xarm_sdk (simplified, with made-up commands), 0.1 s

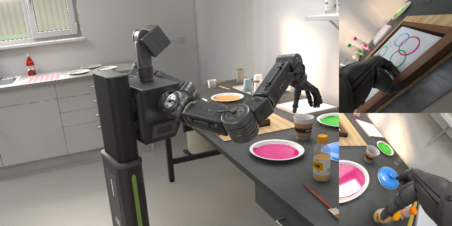R 443 -470 252, 0 0 -100, 100 0 0, 81, tips 13 -10 103, 18 89 104, 3 90 105, -11 90 102, -24 88 86. L 497 198 45, 0 0 -100, -96 28 0, 21, tips 12 -21 105, 20 -55 105, 5 -55 105, -8 -36 47, -18 -35 43. Base. Camera -578 -1267 645, 47 83 -29, 85 -52 -9
right.set_servo_cartesian([443.1, -469.5, 251.8, -179.9, -0.1, 90.0])
right.set_gripper_position(850)
right.move_thumb(12.6, -10.4, 103.3)
right.move_index(17.7, 89.0, 104.3)
right.move_middle(3.3, 89.6, 105.3)
right.move_ring(-10.5, 89.9, 102.2)
right.move_little(-23.7, 87.8, 85.8)
left.set_servo_cartesian([496.7, 197.9, 44.6, -179.7, -0.1, -106.4])
left.set_gripper_position(218)
left.move_thumb(12.0, -21.3, 104.7)
left.move_index(19.6, -54.6, 104.9)
left.move_middle(4.7, -54.5, 105.2)
left.move_ring(-8.2, -35.7, 47.4)
left.move_little(-18.3, -34.7, 43.1)
base.move(0.0, 0.0, 0.0)

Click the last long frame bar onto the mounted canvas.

right.set_servo_cartesian([443.3, -469.4, 251.8, -179.9, 0.0, 90.0])
left.set_servo_cartesian([496.6, 197.5, 46.1, -179.8, -0.2, -106.5])
left.set_gripper_position(271)
left.move_thumb(12.0, -19.3, 104.7)
left.move_index(19.6, -58.6, 104.9)
left.move_middle(4.7, -58.5, 105.2)
left.move_ring(-8.3, -35.0, 47.9)
left.move_little(-18.0, -34.7, 43.1)
base.move(0.1, 0.1, 0.0)
